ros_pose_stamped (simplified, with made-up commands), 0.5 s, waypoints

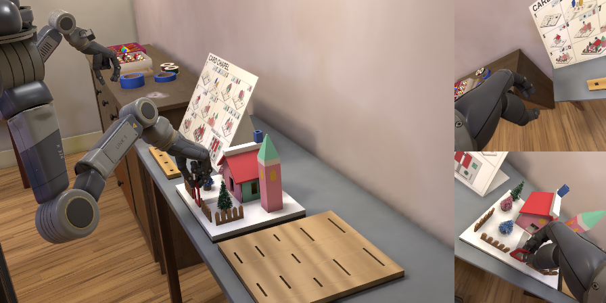R 432 -111 68, 1 1 -100, 100 2 1, 0, tips 15 39 125, 23 54 126, 6 54 126, -10 42 58, -22 42 52. L 333 471 223, 0 1 -100, -91 -42 0, 28, tips 15 -25 124, 24 -68 125, 6 -68 125, -10 -40 66, -21 -39 59. Base. Camera 136 -1258 635, 30 87 -39, 93 -36 -9
right_pose: {position: {x: 0.4322, y: -0.1112, z: 0.0684}, orientation: {x: 0.701, y: 0.713, z: 0.008, w: 0.001}}
right_gripper: {position: 0.0000}
right_thumb: {thumb_x: 0.0150, thumb_y: 0.0388, thumb_z: 0.1248}
right_index: {index_x: 0.0232, index_y: 0.0535, index_z: 0.1260}
right_middle: {middle_x: 0.0059, middle_y: 0.0536, middle_z: 0.1257}
right_ring: {ring_x: -0.0102, ring_y: 0.0421, ring_z: 0.0576}
right_little: {little_x: -0.0216, little_y: 0.0416, little_z: 0.0521}
left_pose: {position: {x: 0.3330, y: 0.4711, z: 0.2229}, orientation: {x: -0.843, y: 0.538, z: 0.003, w: 0.002}}
left_gripper: {position: 0.0279}
left_thumb: {thumb_x: 0.0148, thumb_y: -0.0254, thumb_z: 0.1242}
left_index: {index_x: 0.0239, index_y: -0.0684, index_z: 0.1249}
left_middle: {middle_x: 0.0060, middle_y: -0.0682, middle_z: 0.1247}
left_ring: {ring_x: -0.0101, ring_y: -0.0401, ring_z: 0.0661}
left_little: {little_x: -0.0210, little_y: -0.0390, little_z: 0.0592}
base: {forward: 0.0000, left: 0.0000, turn_left: 0.000}

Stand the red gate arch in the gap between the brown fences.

right_pose: {position: {x: 0.4320, y: -0.1115, z: 0.0595}, orientation: {x: 0.701, y: 0.713, z: 0.012, w: 0.006}}
right_thumb: {thumb_x: 0.0160, thumb_y: 0.0499, thumb_z: 0.1208}
right_index: {index_x: 0.0220, index_y: 0.0479, index_z: 0.1240}
right_middle: {middle_x: 0.0056, middle_y: 0.0491, middle_z: 0.1237}
right_ring: {ring_x: -0.0102, ring_y: 0.0432, ring_z: 0.0566}
right_little: {little_x: -0.0213, little_y: 0.0416, little_z: 0.0520}
left_pose: {position: {x: 0.3329, y: 0.4709, z: 0.2231}, orientation: {x: -0.843, y: 0.538, z: 0.002, w: 0.002}}
left_gripper: {position: 0.0275}
left_thumb: {thumb_x: 0.0149, thumb_y: -0.0261, thumb_z: 0.1242}
left_index: {index_x: 0.0238, index_y: -0.0676, index_z: 0.1249}
left_middle: {middle_x: 0.0060, middle_y: -0.0676, middle_z: 0.1247}
left_ring: {ring_x: -0.0102, ring_y: -0.0401, ring_z: 0.0659}
left_little: {little_x: -0.0211, little_y: -0.0391, little_z: 0.0588}
base: {forward: 0.0001, left: -0.0001, turn_left: 0.000}
